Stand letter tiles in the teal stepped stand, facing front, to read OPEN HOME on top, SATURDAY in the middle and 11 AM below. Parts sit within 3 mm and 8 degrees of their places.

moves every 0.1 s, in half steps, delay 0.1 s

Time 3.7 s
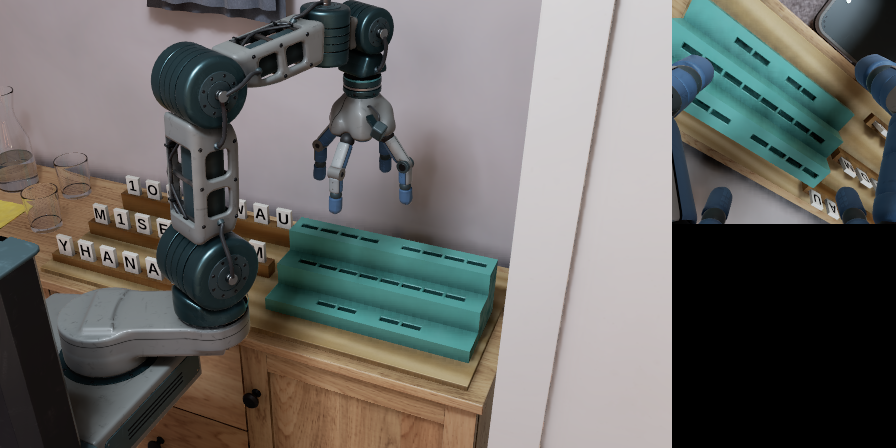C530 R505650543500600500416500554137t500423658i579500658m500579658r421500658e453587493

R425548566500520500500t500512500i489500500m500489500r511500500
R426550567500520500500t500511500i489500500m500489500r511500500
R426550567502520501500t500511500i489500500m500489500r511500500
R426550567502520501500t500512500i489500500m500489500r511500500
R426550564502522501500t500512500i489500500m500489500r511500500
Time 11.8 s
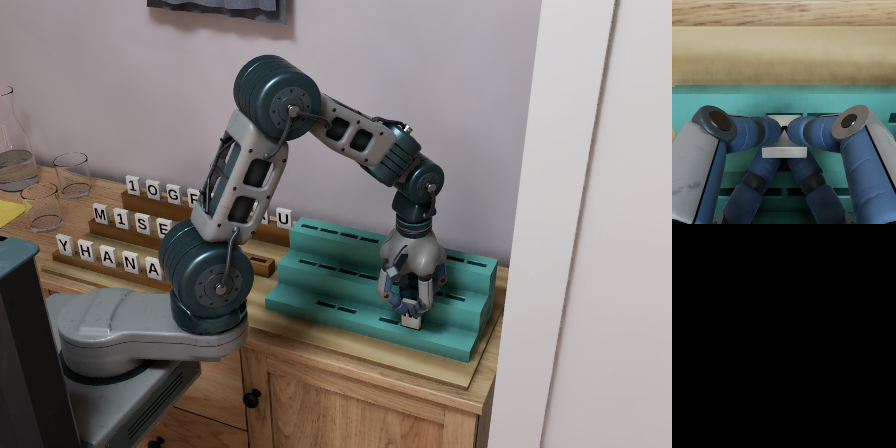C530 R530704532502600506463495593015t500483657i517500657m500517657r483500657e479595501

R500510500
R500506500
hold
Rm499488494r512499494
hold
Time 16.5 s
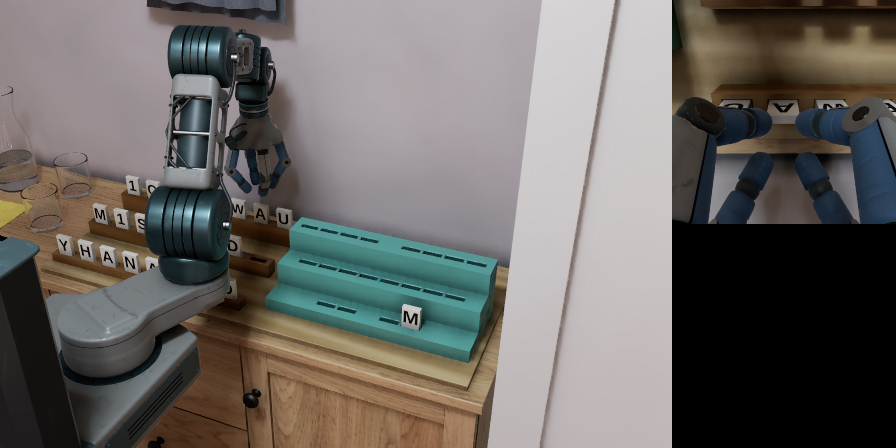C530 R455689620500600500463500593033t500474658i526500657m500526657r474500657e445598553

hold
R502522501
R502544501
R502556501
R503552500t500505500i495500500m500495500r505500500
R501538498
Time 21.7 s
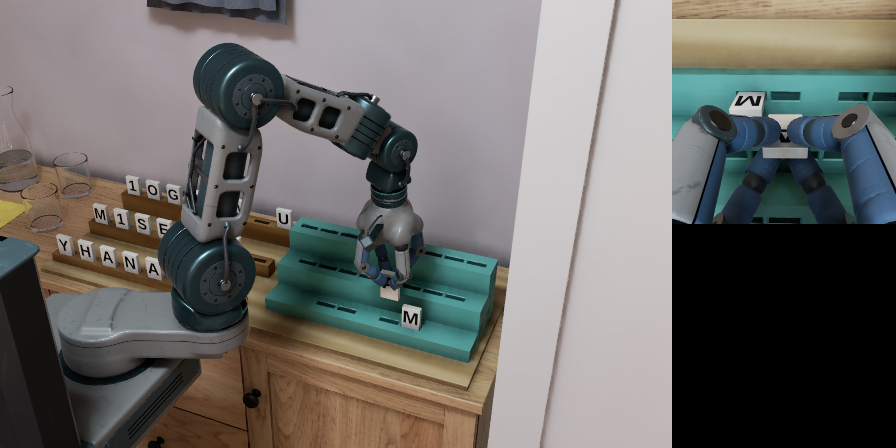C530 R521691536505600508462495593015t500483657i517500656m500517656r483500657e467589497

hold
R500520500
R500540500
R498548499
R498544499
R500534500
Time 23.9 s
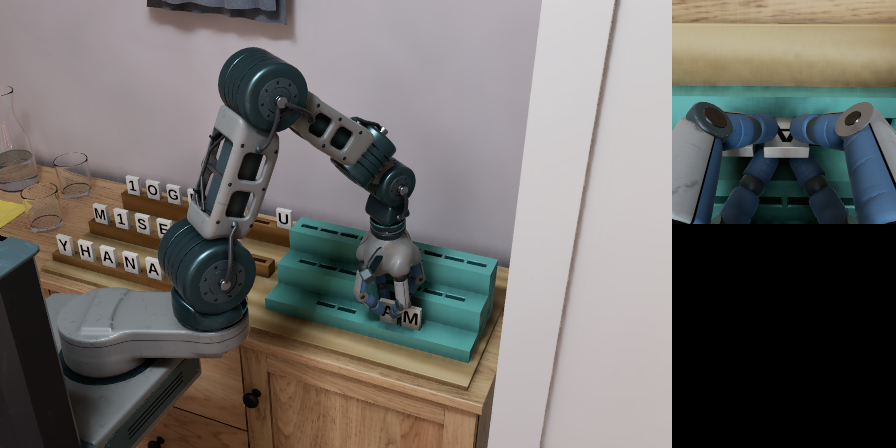C530 R521706536505600508463495593022t500480657i520500657m500521657r479500657e474592502

Rt500499500r499500500
Ri501500500m500501500
Rt500498500i502500500r499500500
R498496499t500497501i503500501m500503501r497500501
R498492499
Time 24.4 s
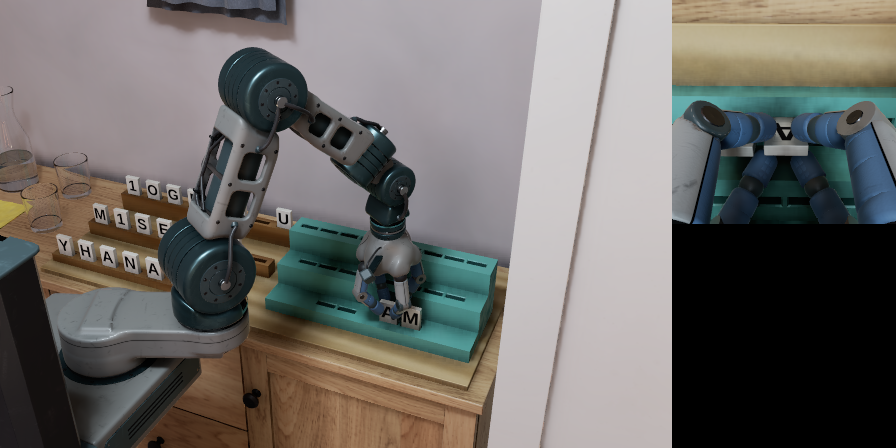C530 R521706536505600508463495593025t500478657i522500657m500522657r478500657e474592502

R498486499t500497500i504500500m500504500r496500500
R500482500i503500500m500503500r497500500
R496476502499500502500t500498500
R491468505
R474470517497500500500
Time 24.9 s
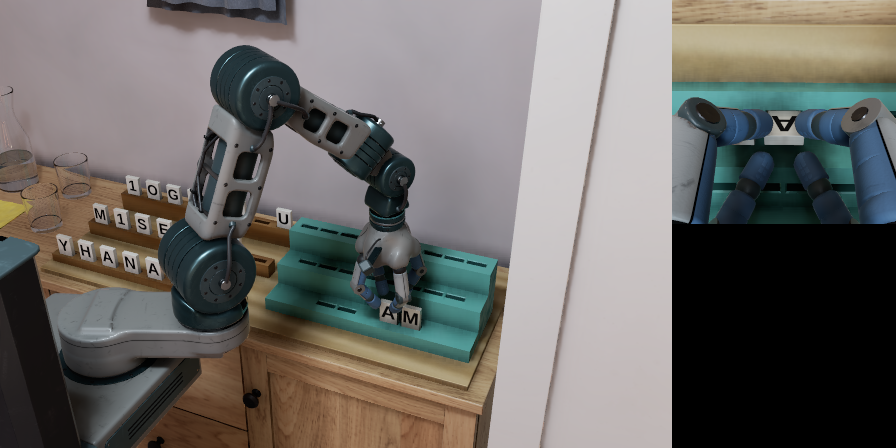C530 R520700536504600507463495593032t500474657i525500657m500526657r474500658e470591500

R448480533
R423488546
R411490551499500502500e458490502
R405490555
R404492557
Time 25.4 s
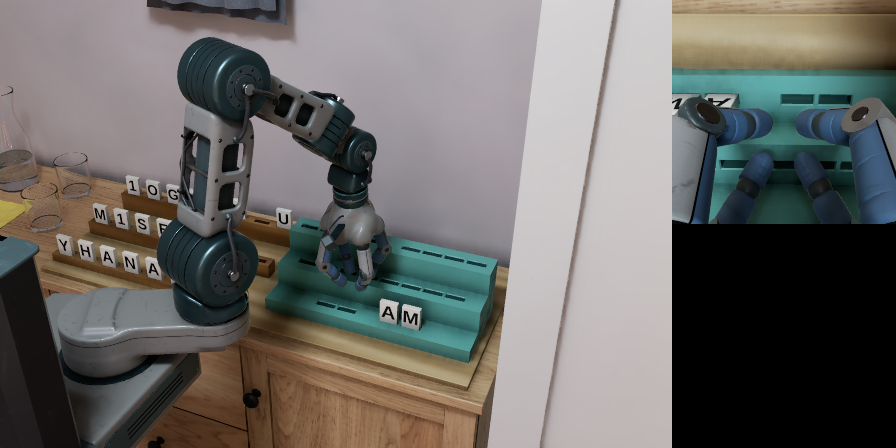C530 R500696548504600506463496593032t500474658i525500657m500526657r474500658e459588501

R403492561499500502500
R403492558
R404492557499500502500
R404494557
R403494558498500503500
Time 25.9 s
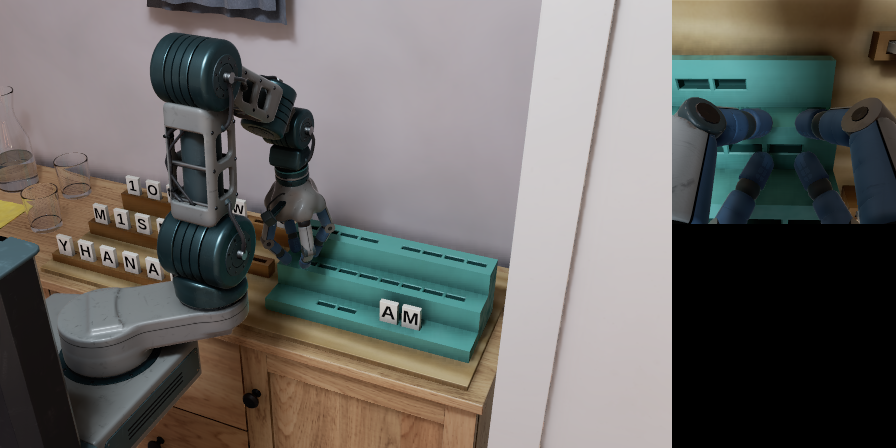C530 R475694563504600505463497593032t500474658i525500657m500526657r474500658e450587506

R403494558
R404494559
R404494557
R404496557
R404496557499498502500
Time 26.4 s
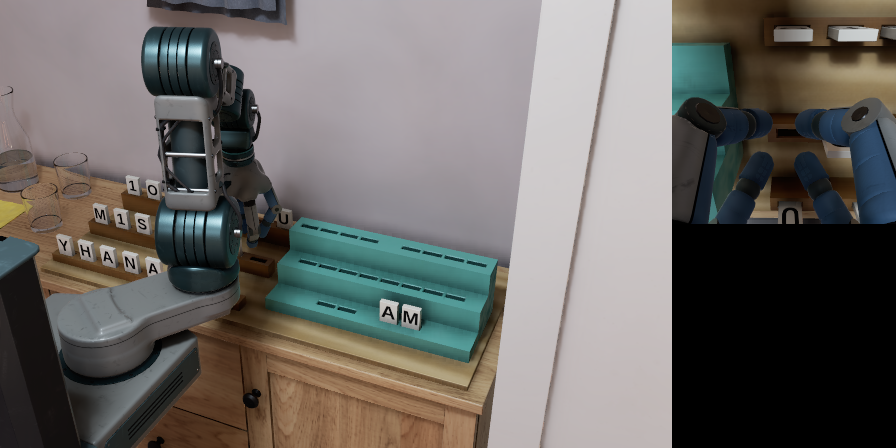C530 R449693579503600504463498593032t500474658i525500657m500526657r474500658e444587517

R403496558
R403496558499500502500
R403496558500500503500
R406496558500500503500
R406496558499500502500
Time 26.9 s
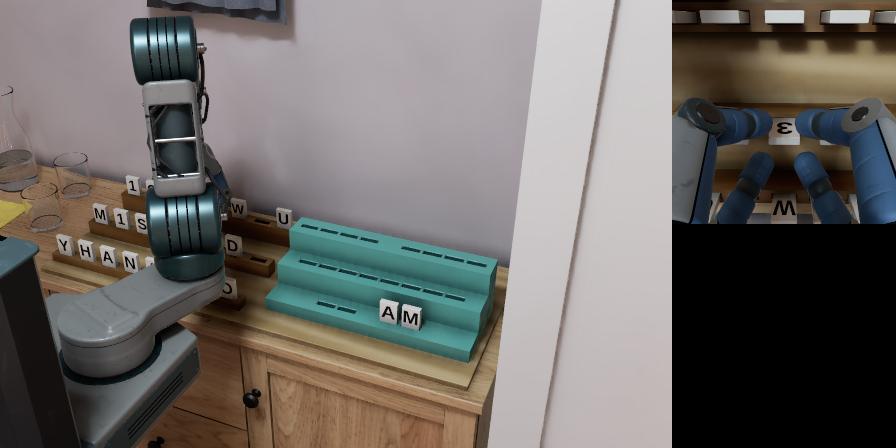C530 R423692594502600502463499593033t500474658i525500657m500526657r474500658e434588533

R404498557499500502500
R404498557
R404498557
R404500557500500503500
R407502556
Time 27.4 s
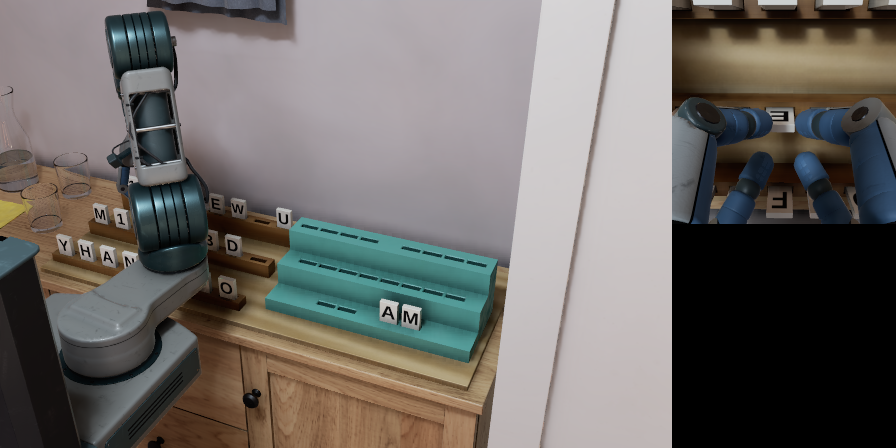C530 R397691609501600501463499593033t500474658i525500657m500526657r474500658e419592549

R417502549499500502500e452526551
R432502540e461526543
R448504530
R463504521
R479502514
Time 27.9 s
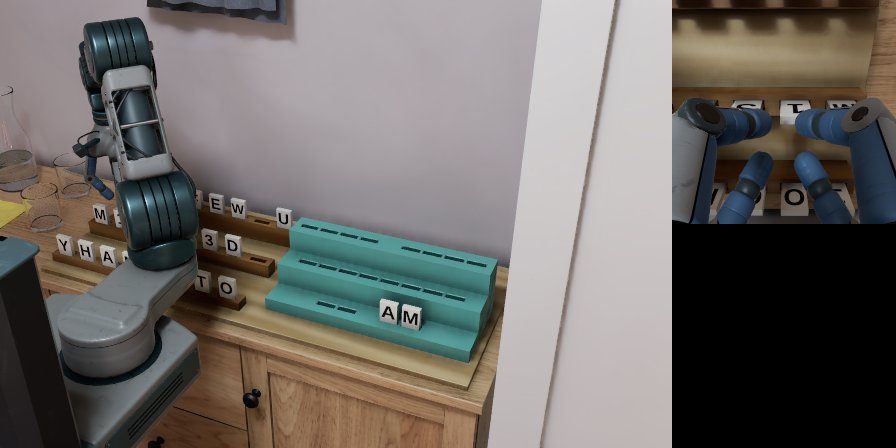C530 R380692619501600500463500593033t500474658i525500657m500526657r474500658e409597560

R493500505
hold
R501500498499500502500
hold
hold
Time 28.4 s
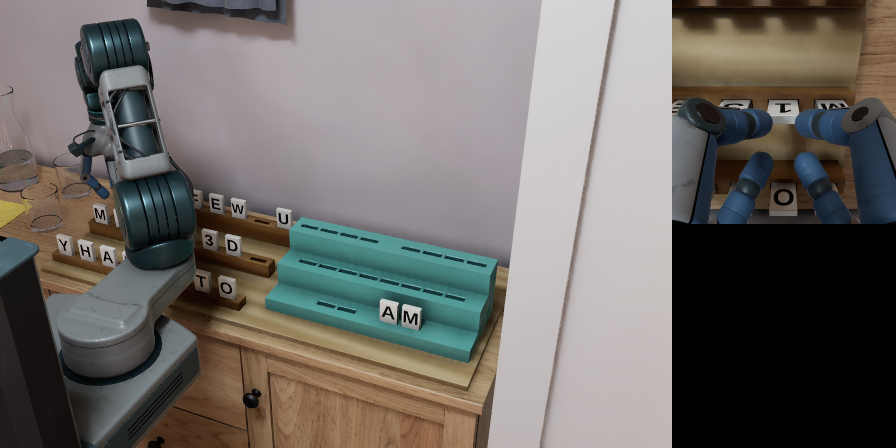C530 R379692620500600500463500593033t500474658i525500657m500526657r474500658e408598561

hold
R502522501
R502544501
R502554501
R500550500t500505500i495500500m500495500r505500500
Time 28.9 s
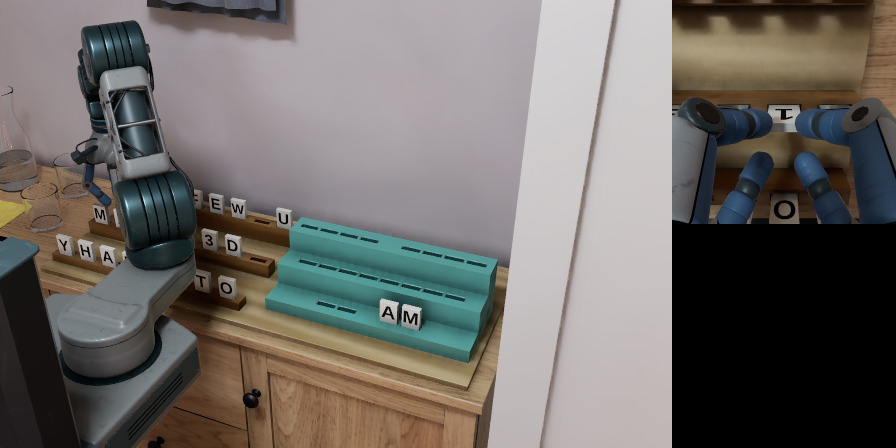C530 R380700620500600499463501593033t500474658i525500657m500526657r474500658e407600563

R500538500
R500526500t500505500i495500500r505500500
Rt500505500i495500500m500495500r505500500
Rt500505500i495500500m500495500r505500500
Rt500505500i495500500m500495500r505500500
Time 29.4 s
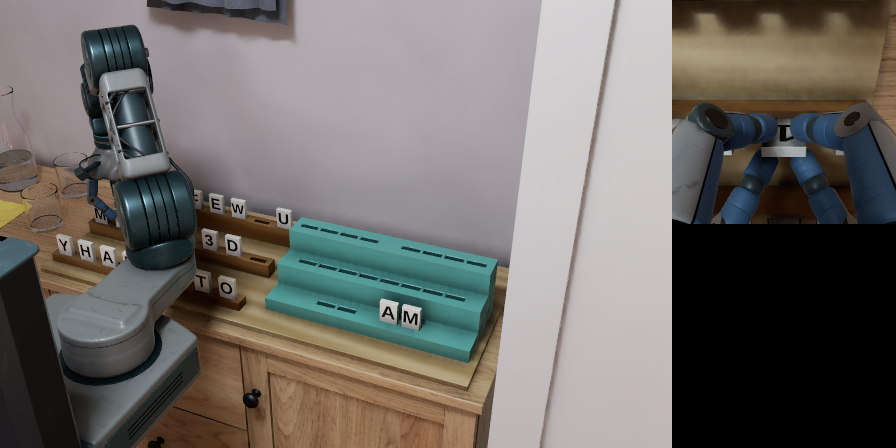C530 R380706620500600500463500593019t500482658i519500658m500519658r481500658e406602565

Rt500502499i498500499m500498499r503500499
Rt500504497i494500496m500494496r507500496
Rt500507496i489500494m500489494r511500494
R500494500t500508496i488500494m500488494r513500493
R500484500r512500494
R500470500
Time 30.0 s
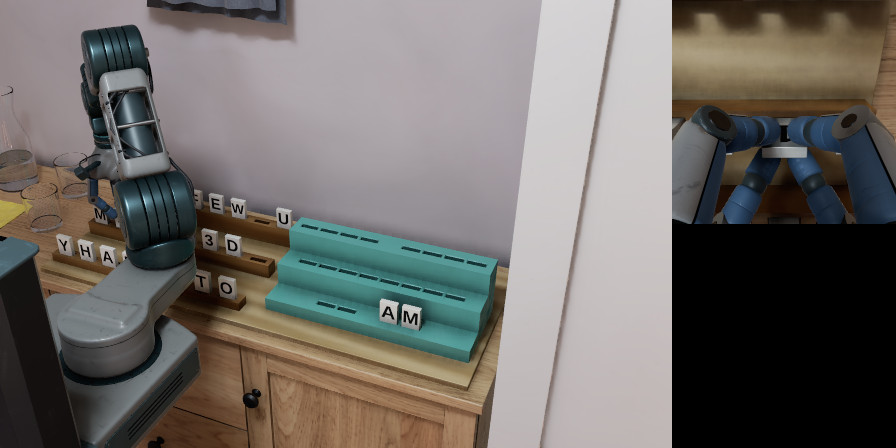C530 R380705620500600500463500593015t500483657i517500657m500517657r483500657e406601565

R500456500
R501446498
R501444498
R500452500
R500462500
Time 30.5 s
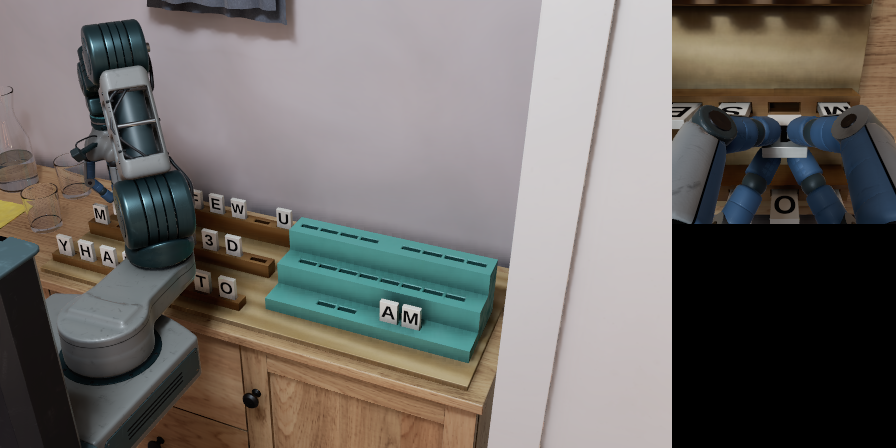C530 R380692620500600500463500593015t500483657i517500657m500517657r483500657e408597560

R500480500
hold
hold
hold
hold
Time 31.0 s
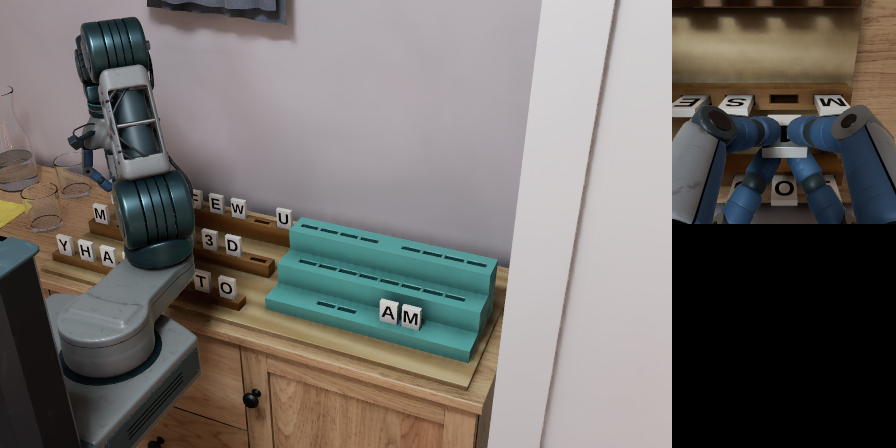C530 R380689620500600500463500593015t500483657i517500657m500517657r483500657e409597560

R515498491
R533496481501500498500
R552494467
R564494459503500500500
R580496451
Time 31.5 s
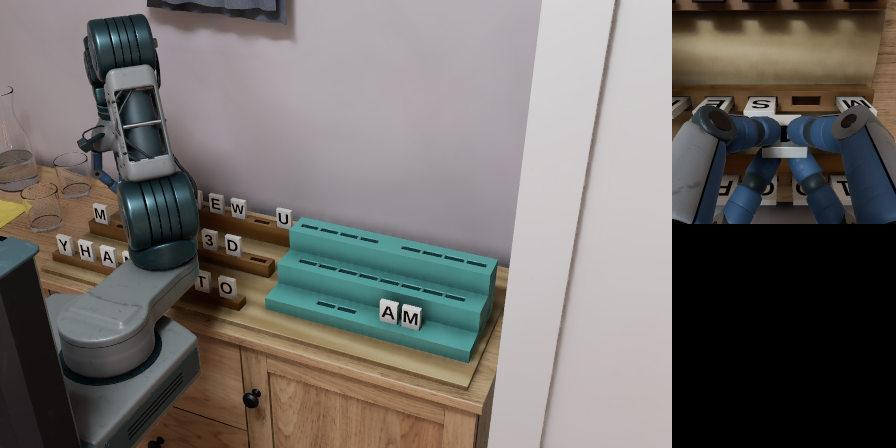C530 R389688614501600501463499593015t500483657i517500657m500517657r483500657e415593553

R592496445
R596496441
R596496441
R597498439501500498500
R599498440
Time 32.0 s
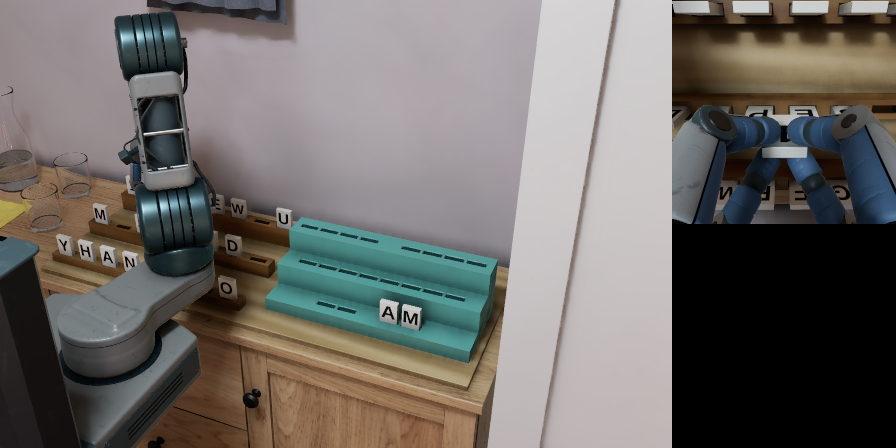C530 R414687599501600503463498593015t500483657i517500657m500517657r483500657e431588535

R599500440
R596500441
R596500441
R596500441501500498500
R596502441
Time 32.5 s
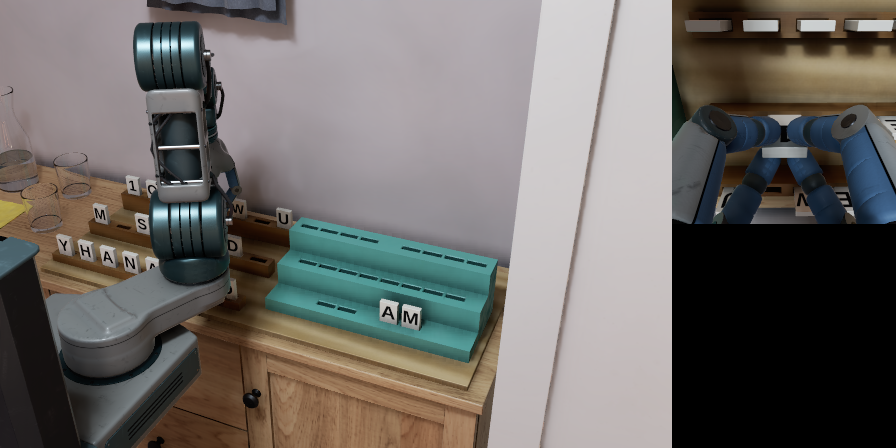C530 R440687583501600504463497593015t500483657i517500657m500517657r483500657e442587517

R596502441
R597502442e527500450
R599502440500500497500e525500453
R597502439
R596504441501500498500
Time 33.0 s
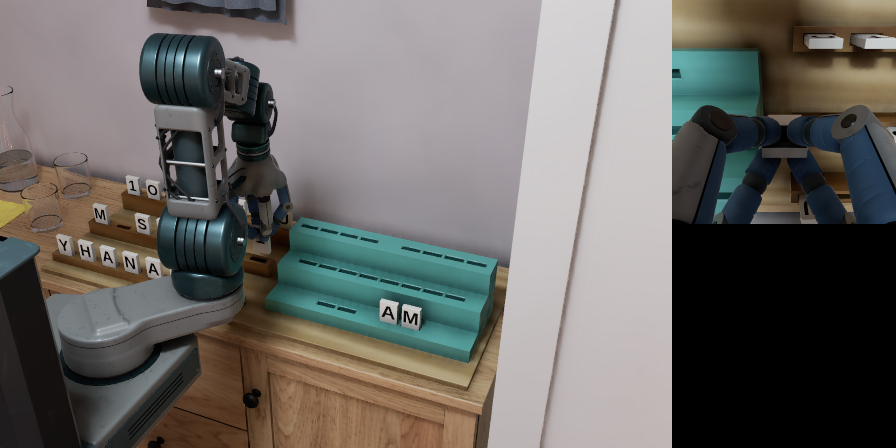C530 R466688567502600504463497593015t500483657i517500657m500517657r483500657e448587504

R596504441
R596504441
R593506444
R589506446501500498500
R579506453
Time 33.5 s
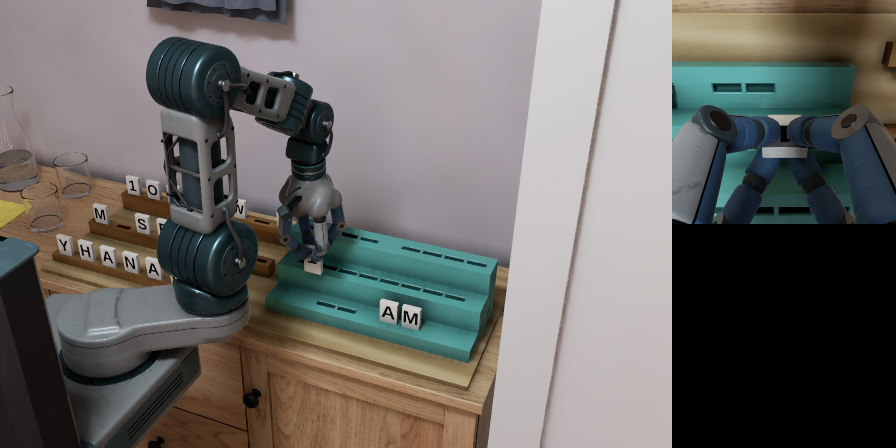C530 R491689552501600505462496593015t500483657i517500657m500517657r483500657e453587498

R561506462
R543506475
R528504484502500497500
R513502490
hold
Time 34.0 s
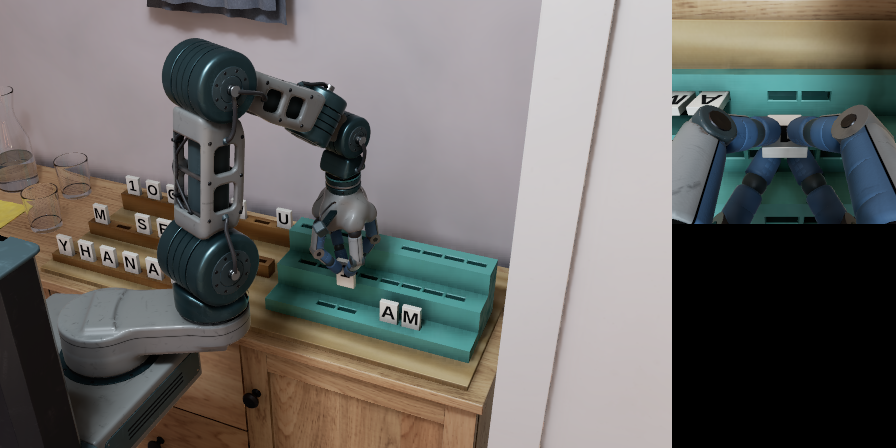C530 R502691545503600507462495593015t500483657i517500657m500517657r483500657e457587497

hold
hold
R500500500
R500504500
R500520500
R498538496
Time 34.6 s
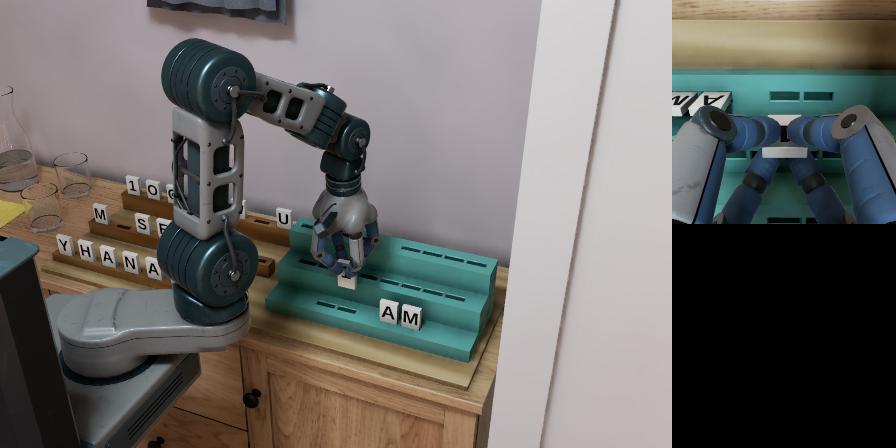C530 R502692545503600507462495593015t500483657i517500657m500517657r483500657e458587498

R500546497
R498546499
R500536500
R500528500
R500520500
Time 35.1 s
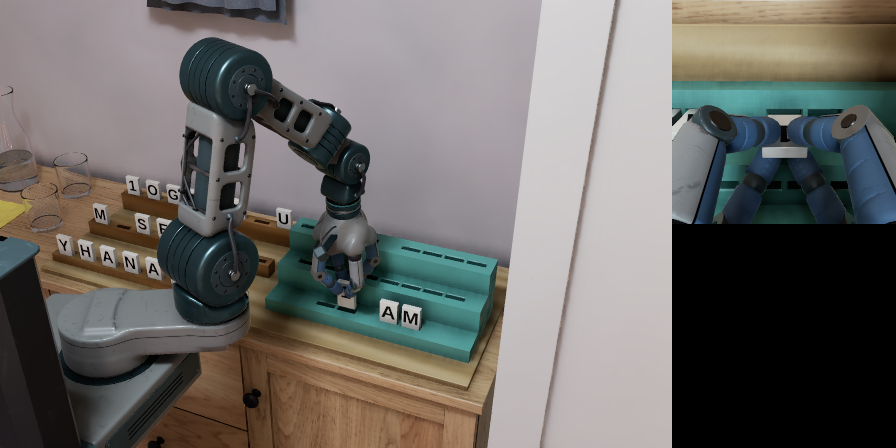C530 R502703544503600507463495593015t500483657i517500657m500517657r483500657e463589503

R500516500
R500512500
R500510500
hold
R499502502
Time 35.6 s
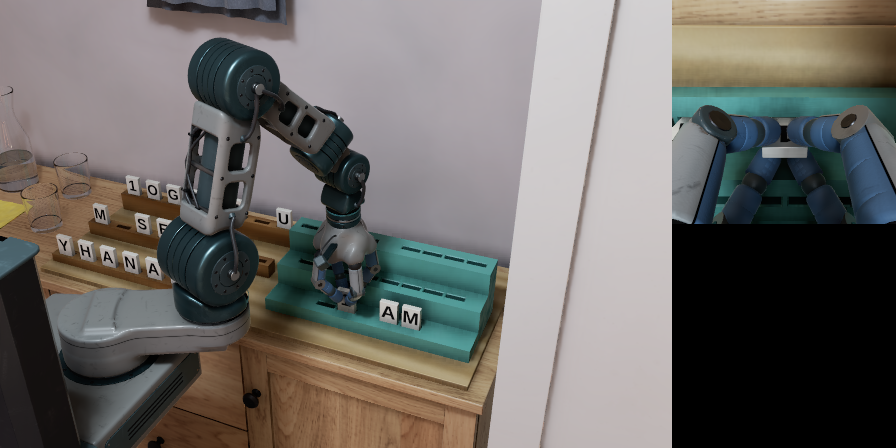C530 R502706544503600507463495593015t500483657i517500657m500517657r483500657e464589505

hold
R500500500
Rt500505498i492500497m500492497r509500496
Rt500502499i497500499m500497499r503500499
Rt500499500i501500500m500501500r499500500
Rt500497500i503500500m500503500r497500500
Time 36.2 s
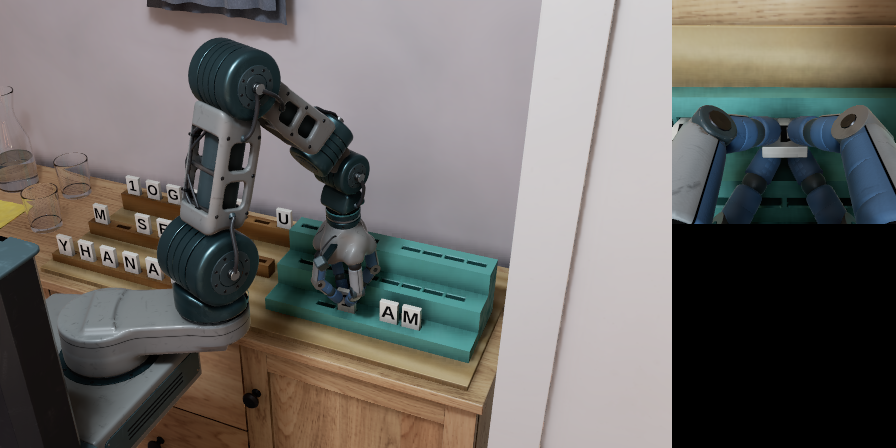C530 R502706544503600507463495593016t500483657i518500657m500518657r482500657e464589505

Rt500497500r497500500
Rm500502500
Ri501500500
hold
Rt500499500i501500500r499500500
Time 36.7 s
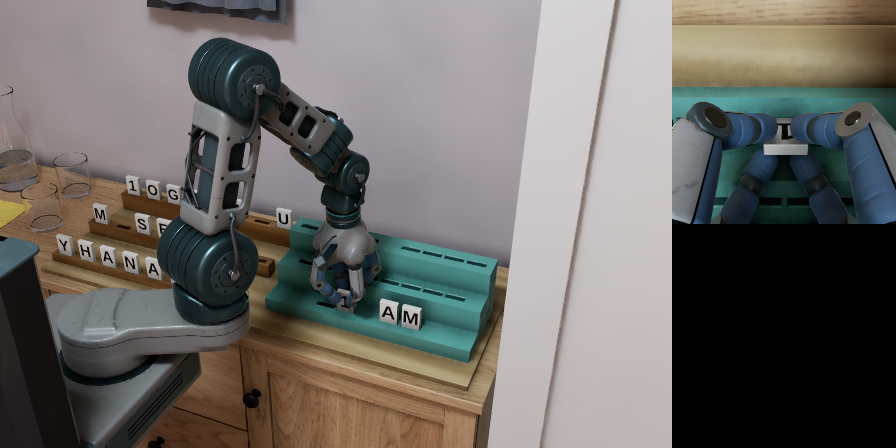C530 R502706545503600507463495593023t500479657i521500657m500521657r479500658e464589505

Ri502500500m500501500
Rt500497500i503500500m500503500r497500500
R498496499i503500500
R498490499t500496500i504500500m500504500r496500500
R498484499
R500478500
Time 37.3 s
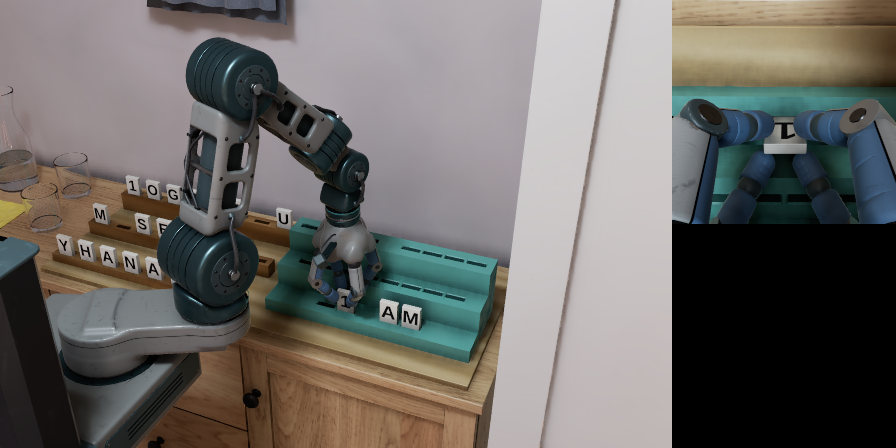C530 R501704544503600507463495593031t500475657i525500657m500525657r475500658e463589503

R496468505499500502500
R487460510
R468460528497500500500
R447462547
R432466563
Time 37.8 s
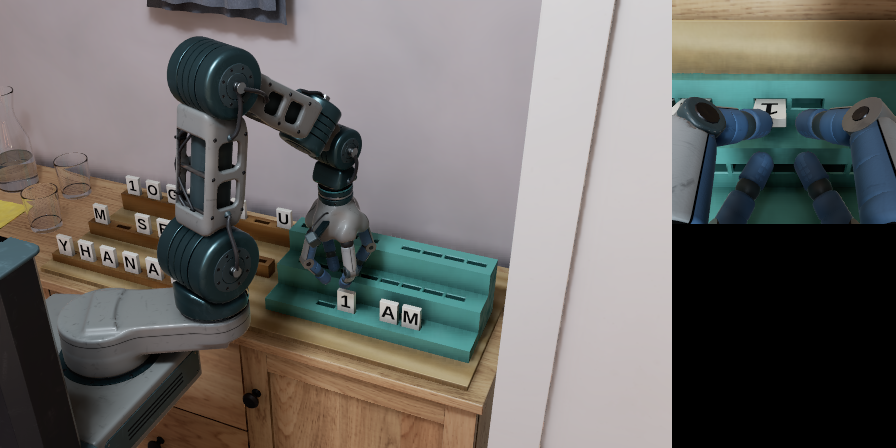C530 R495695550503600505463496593032t500474657i526500657m500526657r474500658e456587501

R421470570
R417474572499500502500
R416478574
R417484575e488500534
R415486575499500502500
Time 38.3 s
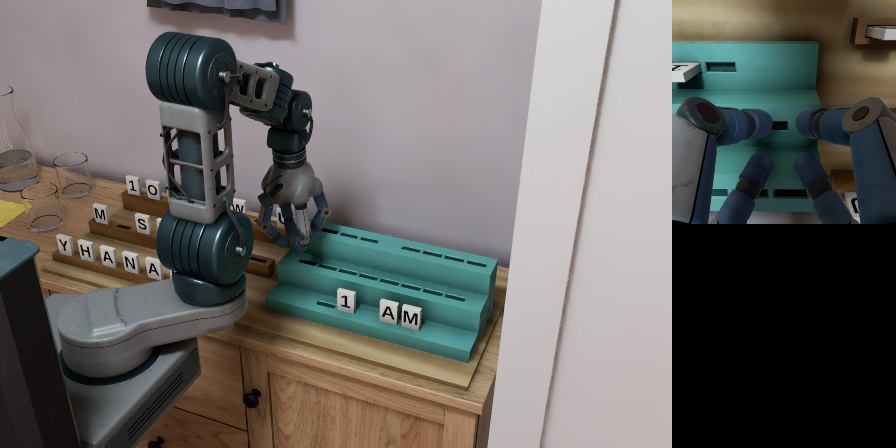C530 R473688569503600505463497593032t500474657i526500657m500526657r474500658e450587508

R415488575
R413490577
R415492575
R417494575499500502500
R417496575
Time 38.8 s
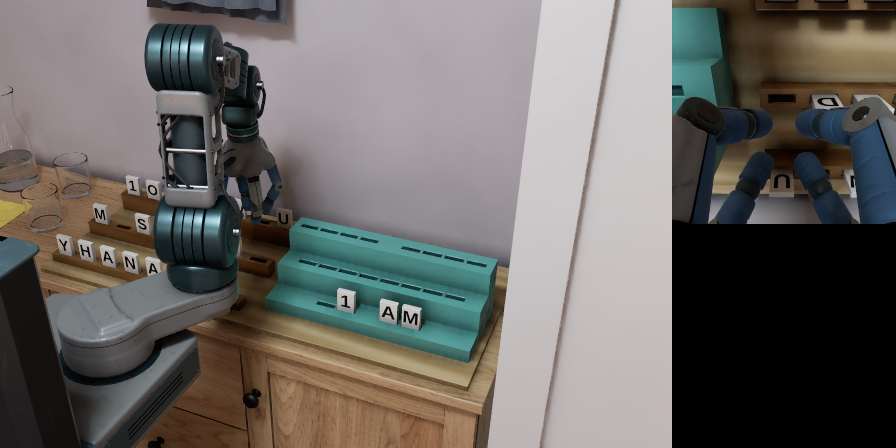C530 R451685589502600503463498593032t500474657i526500657m500526657r474500658e444587523

R415498575
R415498575
R415498575
R416500574499500502500
R416500574
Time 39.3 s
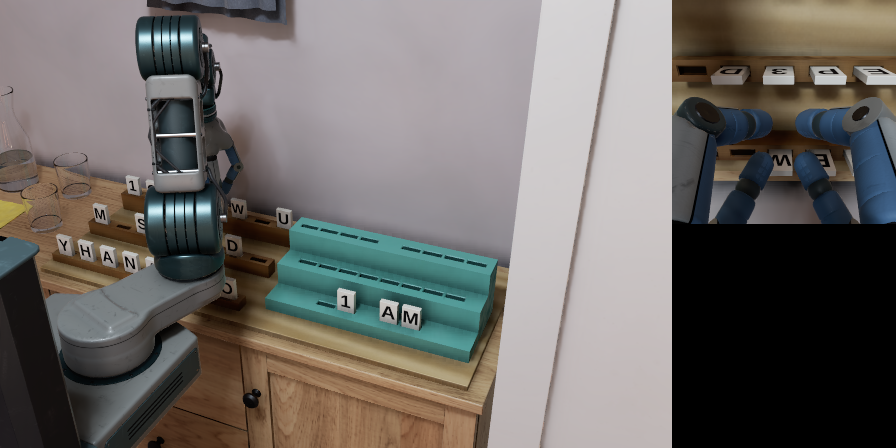C530 R428685609501600502463499593032t500474657i526500657m500526657r474500658e434590542

R415502575
R415504575
R416504576
R416504576
R415506575500500500500
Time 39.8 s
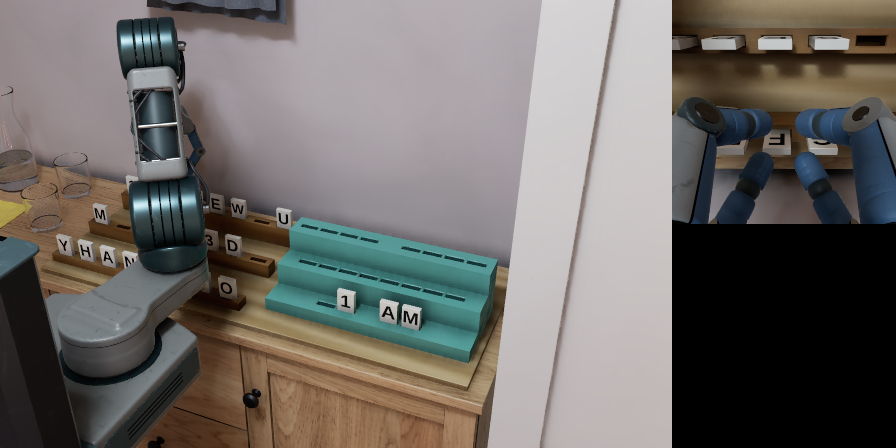C530 R405686629501600501463499593032t500474657i526500657m500526657r474500658e420598562

R416508574
R417510572500500503500
R422508569
R434508560
R446508549
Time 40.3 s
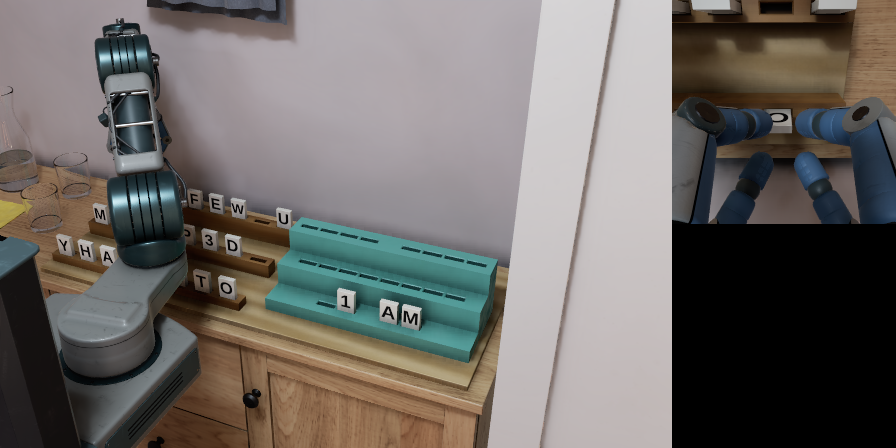C530 R384688647500600500463500593032t500474657i526500657m500526657r474500658e404612579

R463508534500500500500
R477506523
R488504511
hold
R500498500
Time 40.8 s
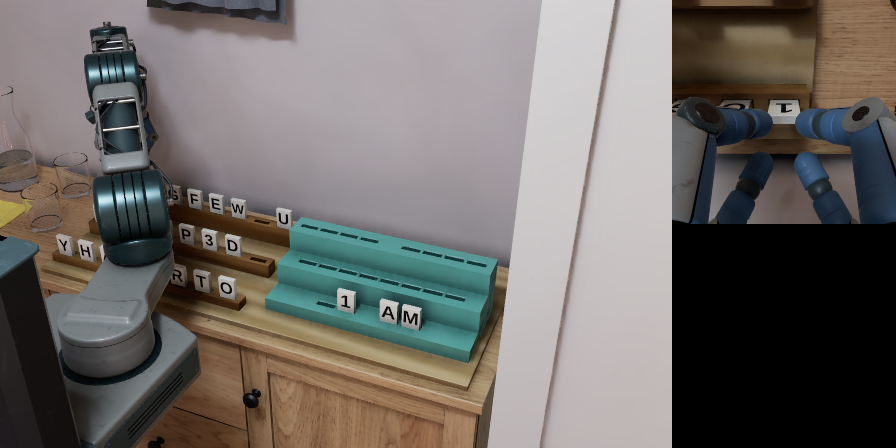C530 R378690653500600500463500593032t500474657i526500657m500526657r474500658e399618584

hold
R500502500
R500522500
R502542501
R502552501
R500550500t500504500i495500500m500496500r505500500
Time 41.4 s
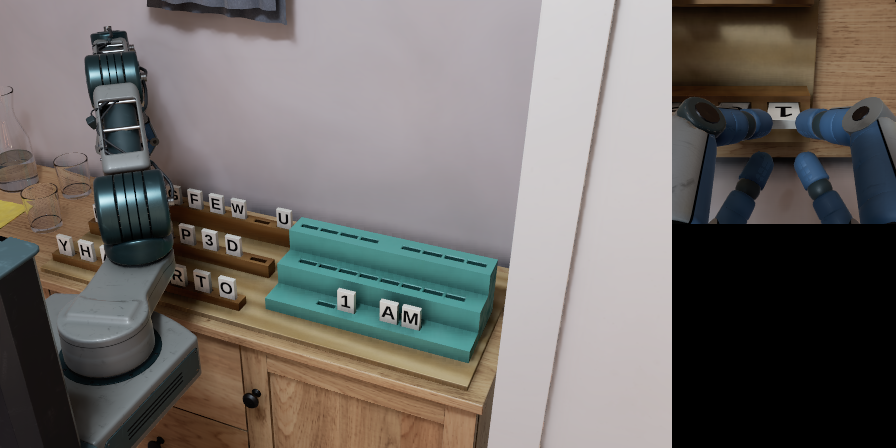C530 R379695653500600500463500593032t500474657i526500657m500526657r474500658e399620585

R500538500
R500526500t500504500m500496500r505500500
R500512500t500504500i495500500m500495500r505500500
Rt500504500i495500500r505500500
Rt500504500i495500500m500495500r505500500
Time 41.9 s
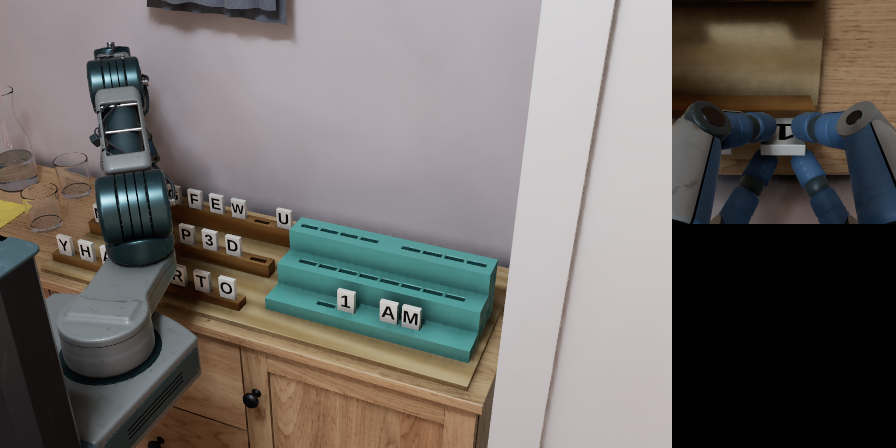C530 R378703653500600500463500593022t500480657i520500657m500521657r480500658e399622586

Ri499500500m500495500r501500500
Rt500502499i496500498m500496498r505500498
Rt500505497i491500495m500492495r509500495
R500494500t500507496i487500493m500489493r513500493
R500484500i488500494
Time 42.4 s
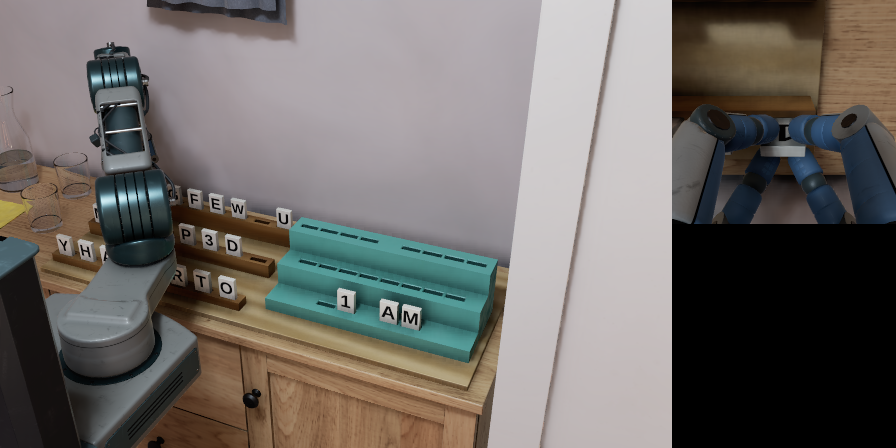C530 R378703653500600500463500593017t500482657i518500657m500518657r483500657e399621586

R500468500m500490495
R502456501
R500446500
R500442500
R500450500
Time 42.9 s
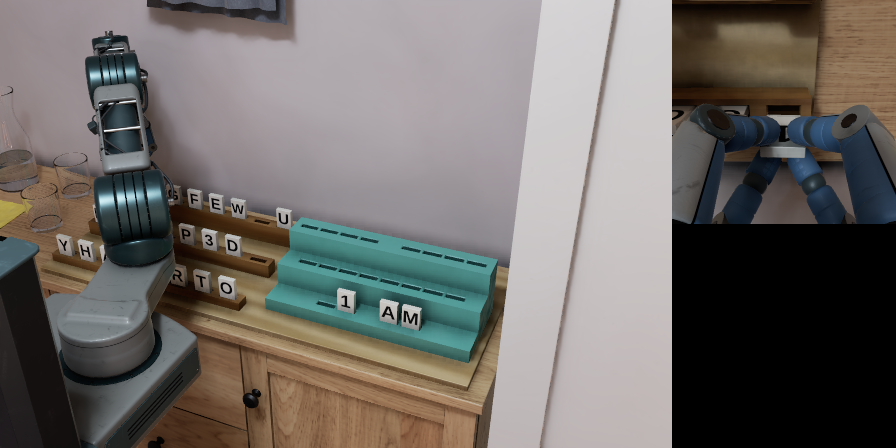C530 R378692653500600500463500593016t500482656i517500657m500517656r483500657e398618584

R501464498
R500480500
hold
hold
hold
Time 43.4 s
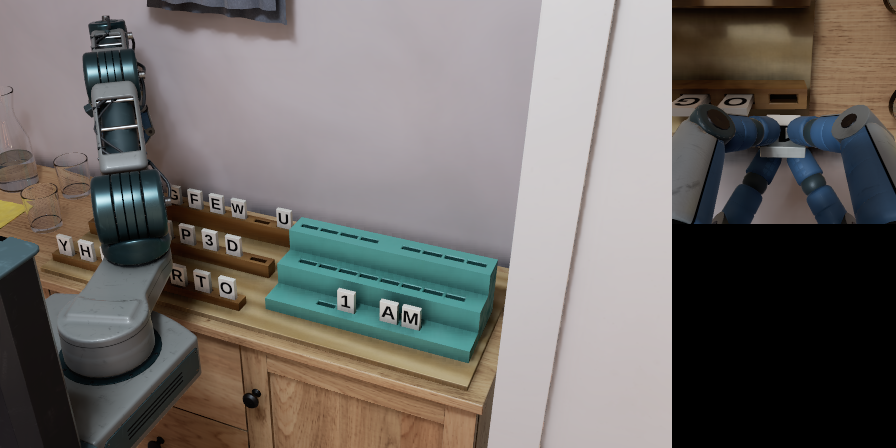C530 R378686653500600500463500593016t500482656i517500657m500517656r483500657e398617584

R513498487e520488488
R528498474
R547496461502500501500
R555496450
R567496435501500498500
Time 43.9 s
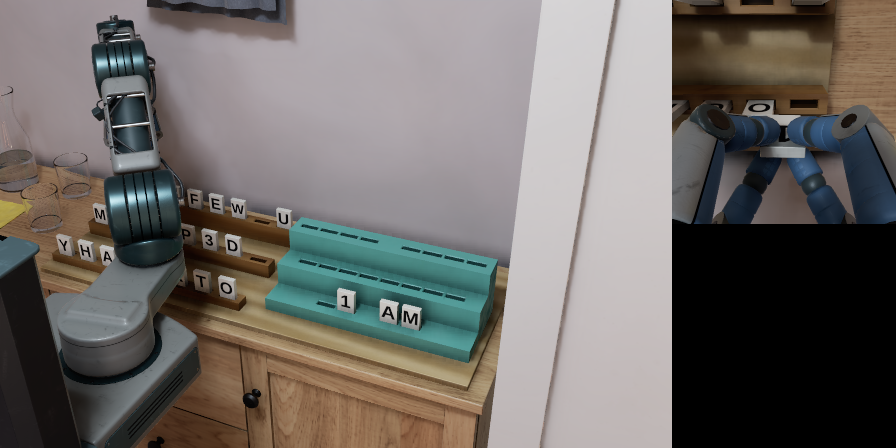C530 R387685646500600501463499593016t500482656i517500657m500517656r483500657e407609576

R578496427
R584498424
R584500424
R582500422
R582500422500498500500
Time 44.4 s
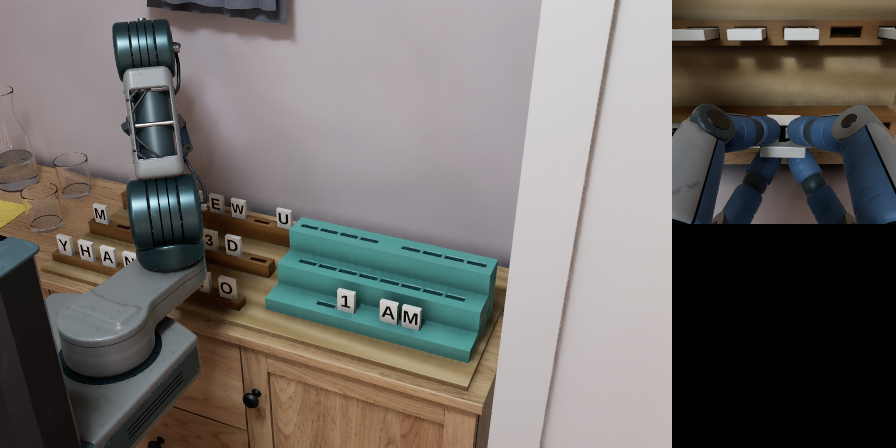C530 R408685626501600502463498593016t500482656i517500657m500517656r483500657e423596558

R584502424
R584502424498500499500
R581502424
R581502424498500499500
R584504424
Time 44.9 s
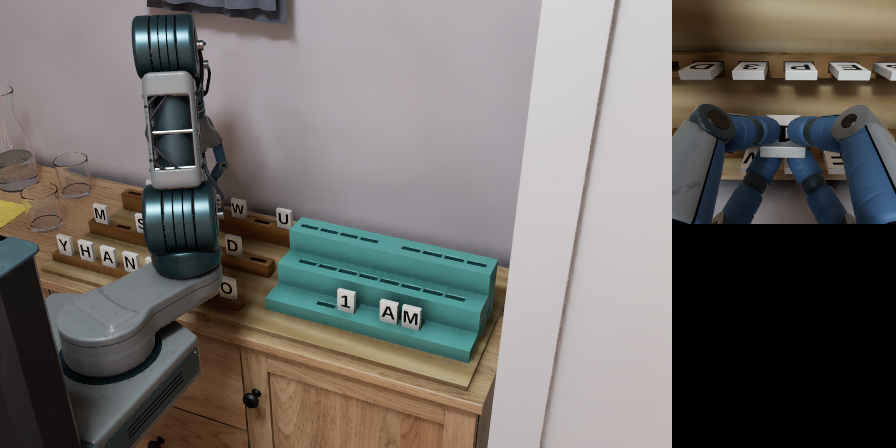C530 R430686605501600503462498593016t500482656i517500657m500517656r483500657e436589539

R584504424501500498500
R583504425
R583504425
R583506425
R584506424
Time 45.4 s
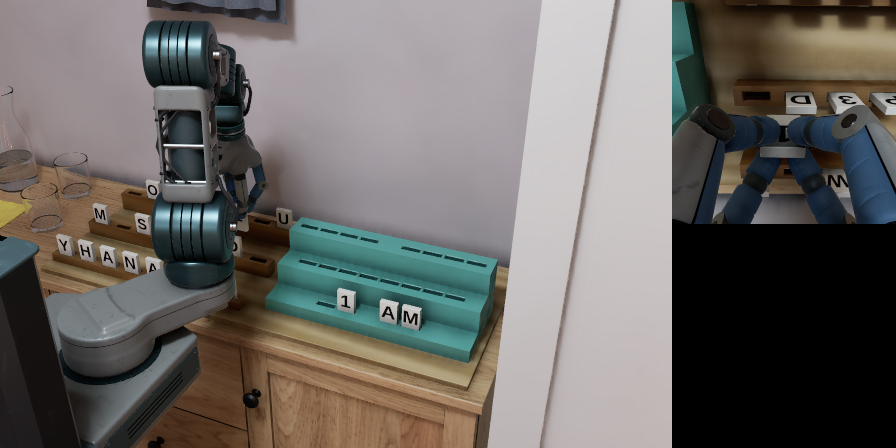C530 R452687585502600504462497593016t500482656i517500657m500517656r483500657e445587520

R582506422
R581506424501500498500
R583506425
R583506425
R581508427e519502457
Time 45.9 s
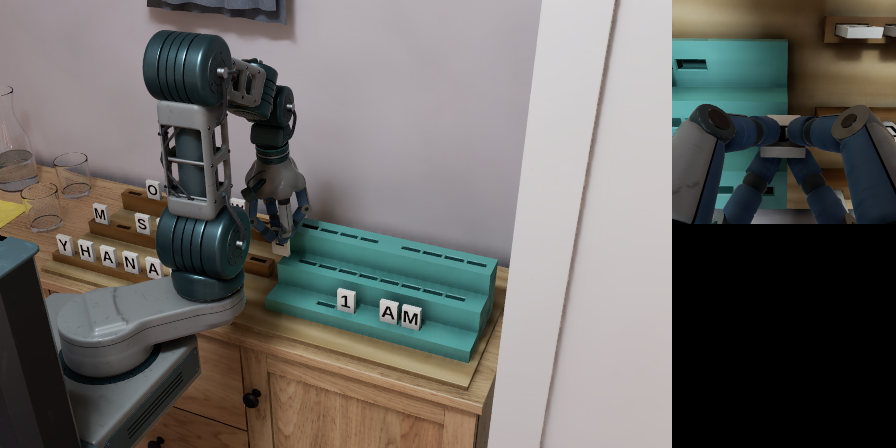C530 R475689565502600505462496592016t500482656i517500657m500517656r483500657e449586505

R576508430500500497500
R566508440i489499495m501491496r511499495
R551506451
R536506467501500498500
R525504479
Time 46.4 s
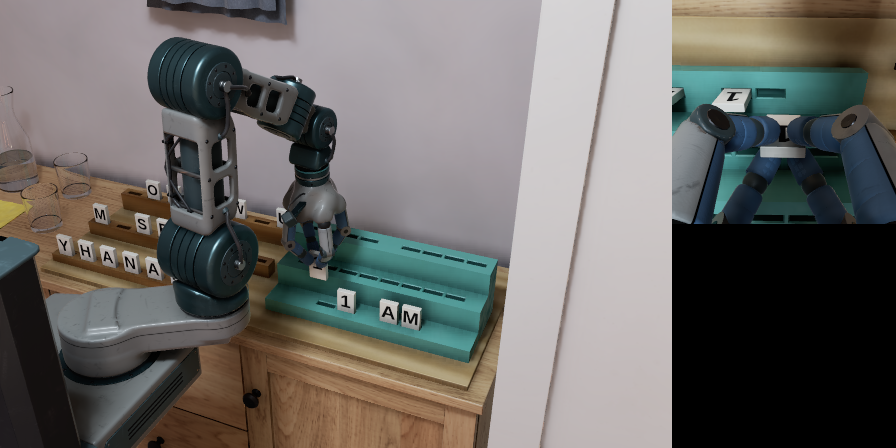C530 R490691551503600505462496592016t500483656i517500657m500517656r483500657e453587498

R512502489
hold
hold
hold
R498520499
R497540498
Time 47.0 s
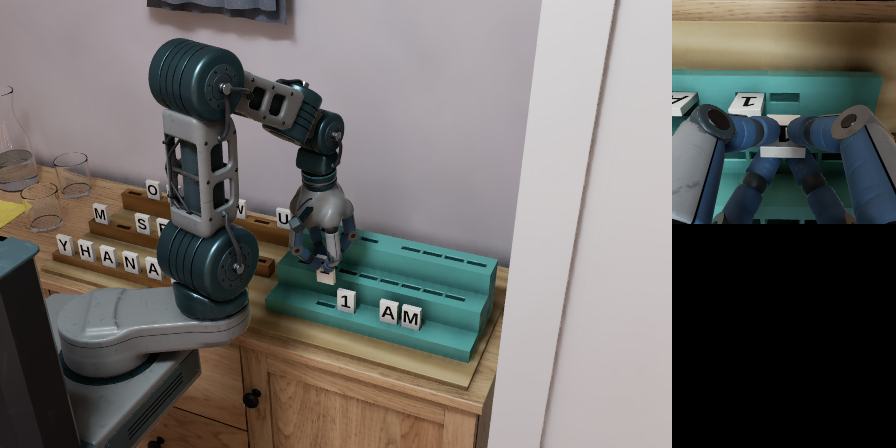C530 R492691549503600506462496592016t500483656i517500657m500517656r483500657e454587498

R498548499
R500544500501498498500
R498536499
R500524500
R500518500
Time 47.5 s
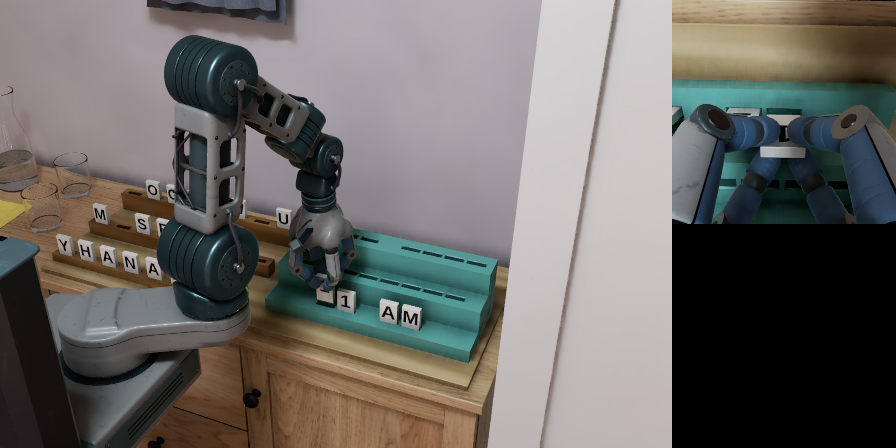C530 R491703549504600506461496592016t500483656i517500657m500517656r483500657e458588504

R500516500
R500514500
R500510500
R500506500
hold
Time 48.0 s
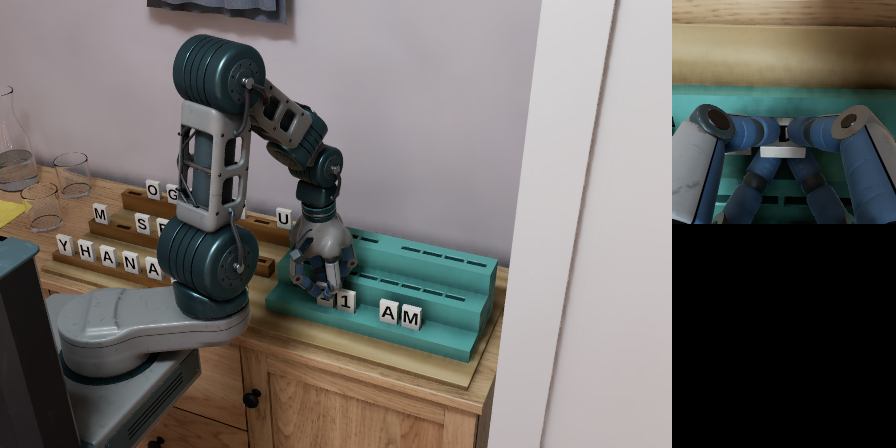C530 R492706549504600506461496592016t500483656i517500657m500517656r483500657e460588506

hold
hold
Rt500503498i494499497m500495498r506499497
Rt500499500i499500500m500499500r501500500
Rt500498500i502500500m500502500r498500500
Rt500497500i503500500m500503500r497500500
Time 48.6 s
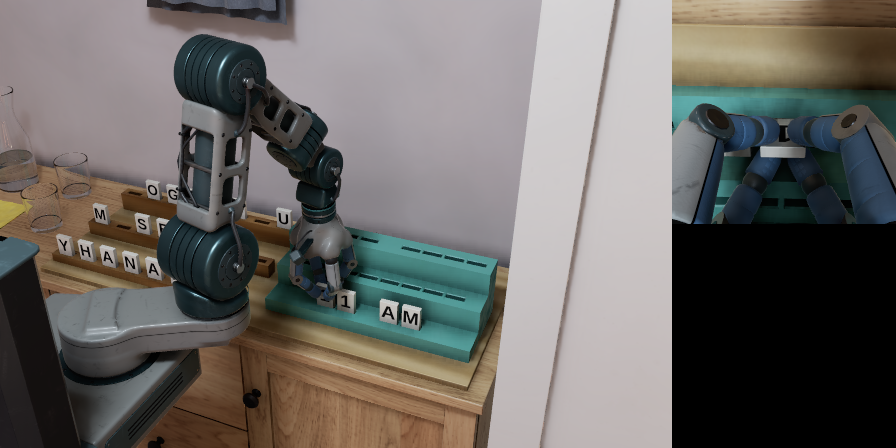C530 R492706549504600506461496592019t500481657i518500657m500518657r482500657e460588506

hold
Rt500499500
hold
Ri501500500r498500500
R498496499t500498500i503500500m500503500r496500500
